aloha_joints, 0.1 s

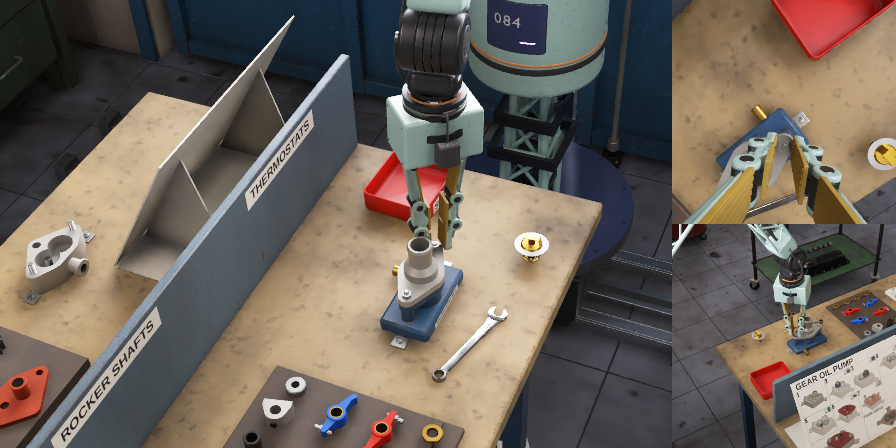R joints -8 44 104 -1 29 -34, 820 113 101, 7 0 -100, -68 73 -5, 20. Torso joints 165. Camera 1946 618 1296, -63 -38 -68, -44 89 -9
[-0.145, 0.765, 1.808, -0.016, 0.498, -0.596, 0.12, 0.165]

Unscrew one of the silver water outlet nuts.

[-0.147, 0.766, 1.804, -0.023, 0.506, -0.217, 0.12, 0.165]
